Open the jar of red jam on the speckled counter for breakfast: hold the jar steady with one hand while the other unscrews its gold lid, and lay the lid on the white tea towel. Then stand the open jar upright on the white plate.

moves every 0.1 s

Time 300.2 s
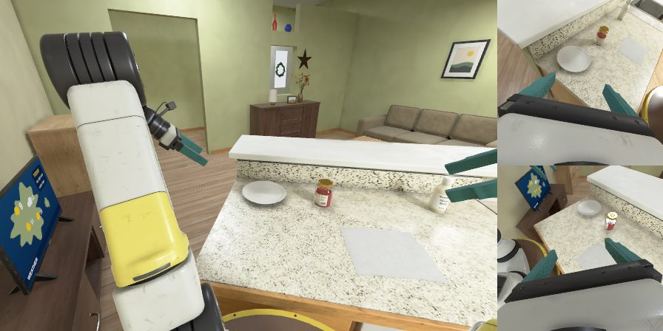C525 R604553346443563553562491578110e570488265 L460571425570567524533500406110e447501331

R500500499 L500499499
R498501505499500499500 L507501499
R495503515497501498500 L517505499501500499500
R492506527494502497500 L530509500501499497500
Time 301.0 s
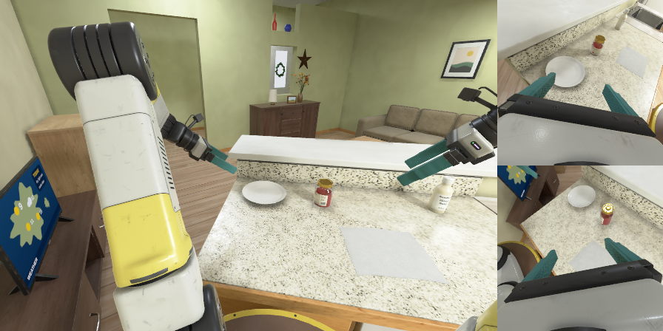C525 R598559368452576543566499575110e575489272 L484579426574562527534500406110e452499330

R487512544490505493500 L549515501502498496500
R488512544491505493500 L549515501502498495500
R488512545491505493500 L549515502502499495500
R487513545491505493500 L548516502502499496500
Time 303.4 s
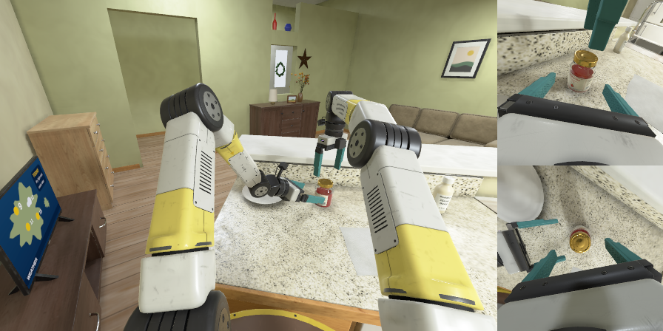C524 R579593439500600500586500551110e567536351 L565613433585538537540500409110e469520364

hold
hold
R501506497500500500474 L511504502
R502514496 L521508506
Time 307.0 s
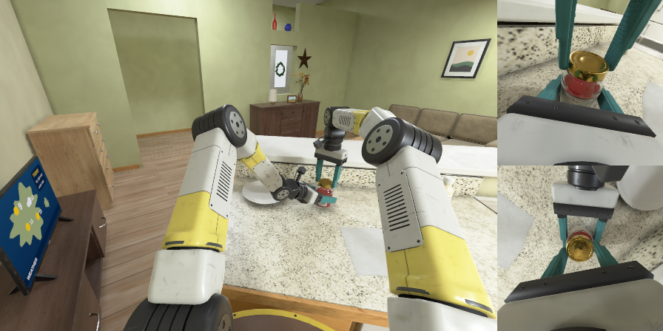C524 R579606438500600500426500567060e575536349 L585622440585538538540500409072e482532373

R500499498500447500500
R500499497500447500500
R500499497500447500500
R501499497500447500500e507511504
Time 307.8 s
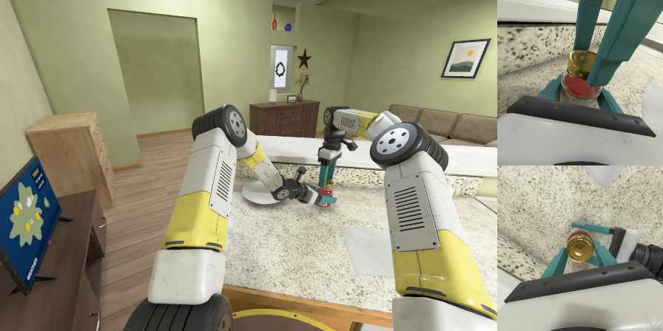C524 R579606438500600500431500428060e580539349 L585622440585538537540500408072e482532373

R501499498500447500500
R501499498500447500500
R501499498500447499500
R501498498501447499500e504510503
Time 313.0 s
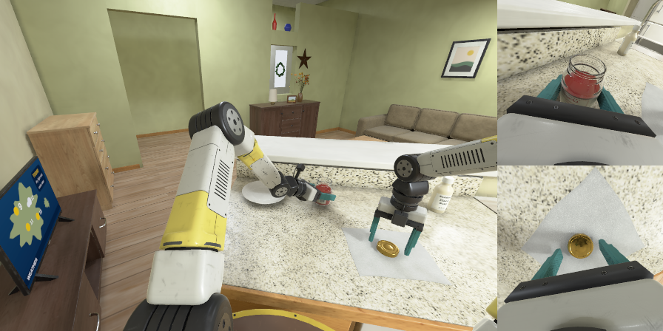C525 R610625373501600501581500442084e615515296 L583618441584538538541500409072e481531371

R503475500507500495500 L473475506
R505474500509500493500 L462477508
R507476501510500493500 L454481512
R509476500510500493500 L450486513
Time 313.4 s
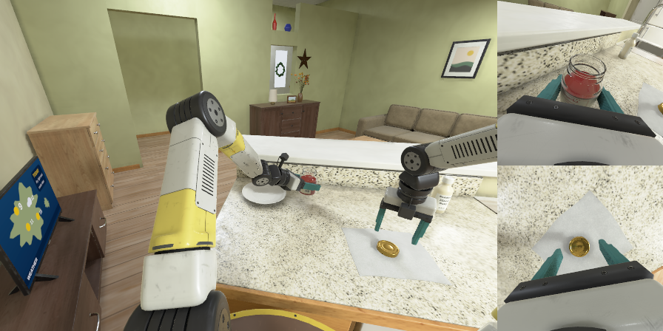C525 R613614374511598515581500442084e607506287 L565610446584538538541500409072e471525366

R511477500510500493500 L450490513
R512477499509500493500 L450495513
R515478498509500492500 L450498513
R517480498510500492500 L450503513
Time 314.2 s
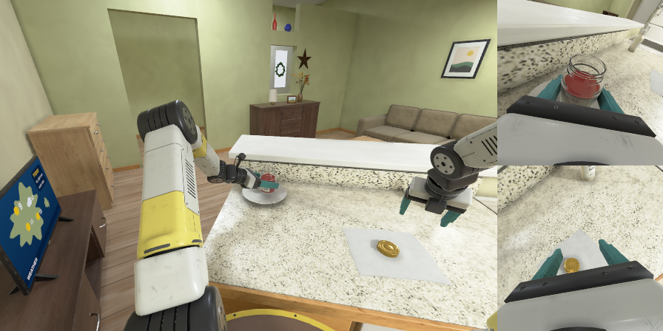C524 R627597373532585542580500440084e583491273 L526615458585538537540500408071e454529368

R511491497505500496500 L488517502
R506495497 L496511500
R502498498 L498506500
hold
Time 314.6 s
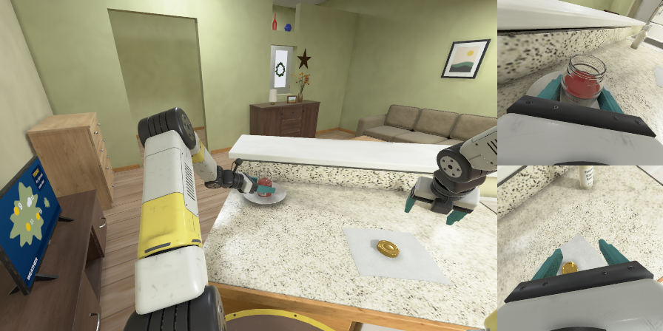C524 R629595372534583544580499440084e580490272 L524620458585537537540500408072e452533371

L500499499
hold
hold
hold
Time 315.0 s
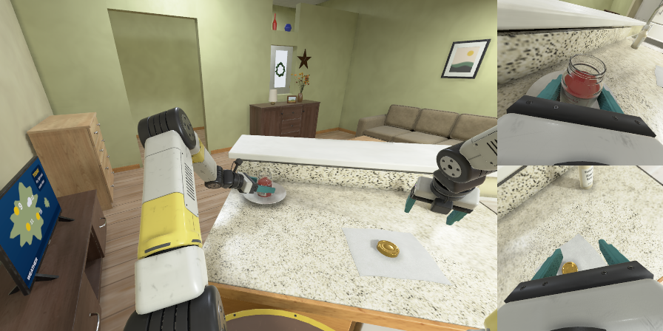C525 R630596373533583545581499441084e582491273 L524621458584538538541500409072e453534369

hold
R501499498
hold
R501499498
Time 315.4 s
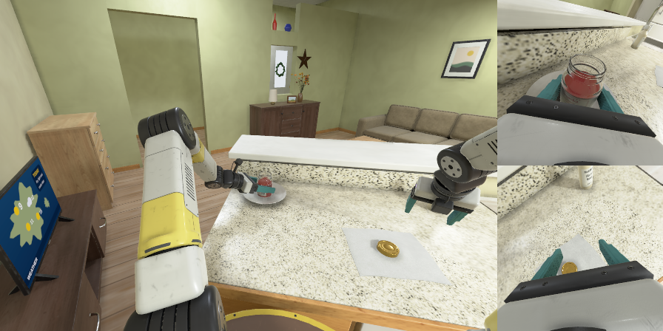C525 R630596373533583545581499441084e582491273 L524621458584538538541500409072e453534369

hold
hold
L500500499500500500539
hold
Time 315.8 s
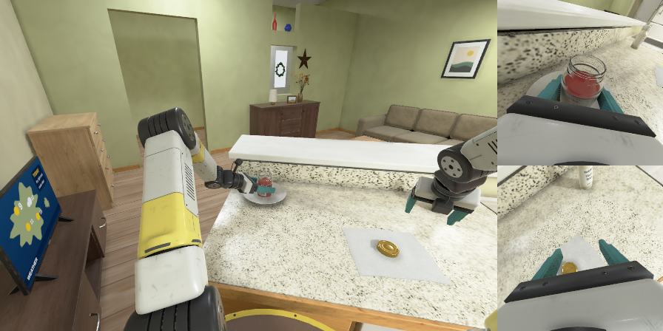C525 R630596373533583545581499441084e582491273 L524621458584537538541500409072e453534369

hold
hold
hold
hold
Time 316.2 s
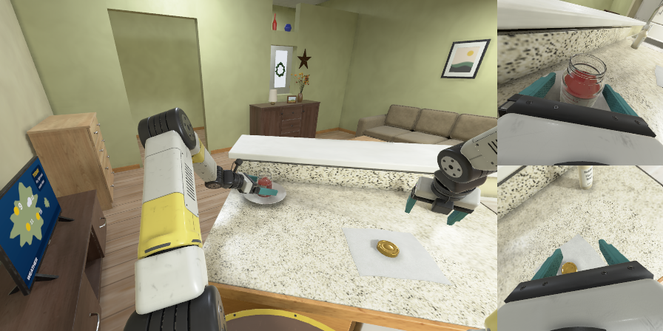C525 R630596373533583545581499441084e582491273 L524621458584538538541500409110e453534369

hold
hold
L498498498
L488493493
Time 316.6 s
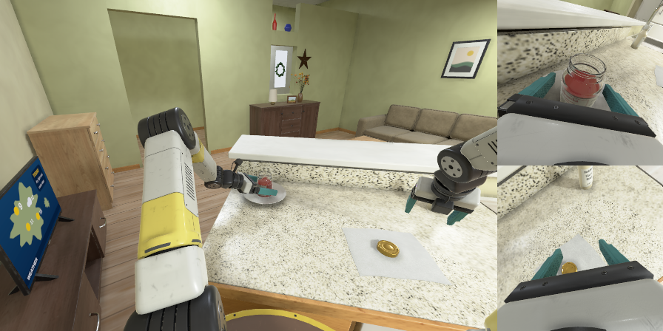C525 R630596373533583545581499441084e582491273 L524621457584538538541500409110e453534369

L477486488
L468478484
L464471482
L463465482
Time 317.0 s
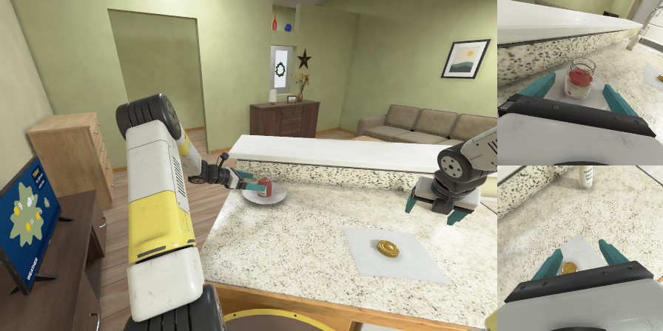C525 R630596373533583545581499441084e582491273 L509610451584538539542500409110e448526361

L467463484
L476467488
L484475491
L492487495
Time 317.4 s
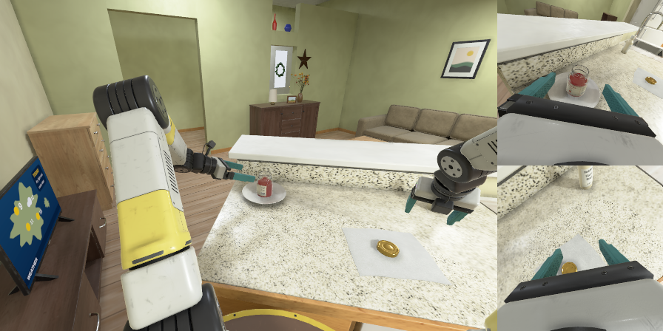C525 R630596373533583545581499441084e583491273 L499598446584538539542500409110e445517352

hold
L500499499
hold
hold
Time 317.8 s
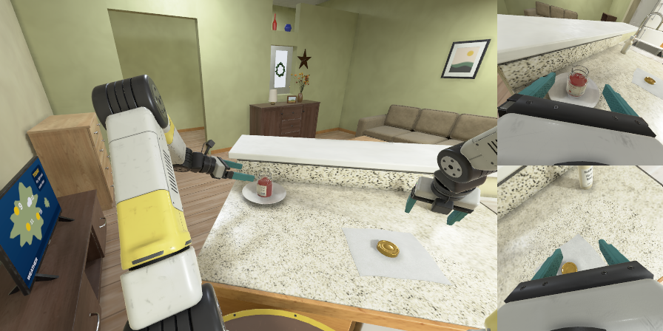C525 R630596373533583545581499441084e583491273 L499597446584538538541500409110e445516351

hold
hold
hold
hold
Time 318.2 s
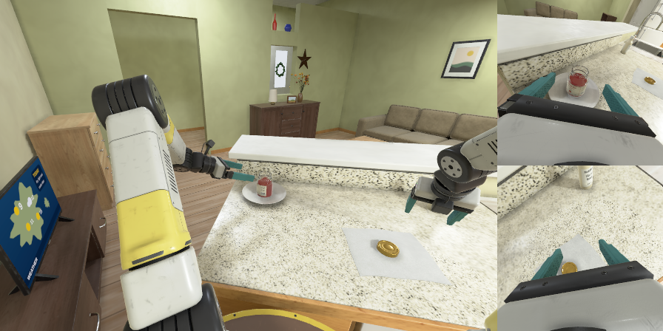C525 R630596373533583545581499441084e582491273 L499597446584538538541500409110e445516351

hold
hold
hold
hold
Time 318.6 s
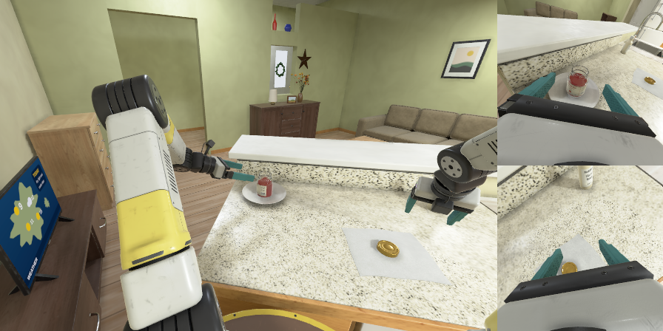C525 R630596373533583545581499441084e582491273 L499597446584538538541500409110e445516351

hold
hold
hold
hold
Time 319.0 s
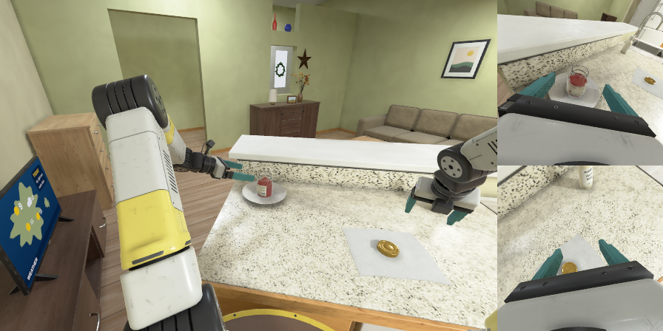C525 R630596373533583545581499441084e582491273 L499597446584538538541500409110e445516351

done
